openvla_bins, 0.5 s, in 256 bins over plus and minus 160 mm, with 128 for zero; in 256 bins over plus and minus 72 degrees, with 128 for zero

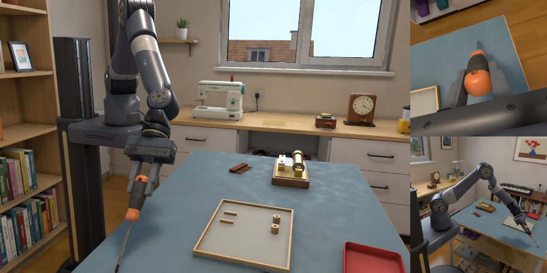R -144 117 699, -17 89 -43, -97 -7 25, 31. Base. Camera 422, 2 -97 -26

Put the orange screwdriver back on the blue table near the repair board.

133 154 160 118 127 131 65 128 128 128
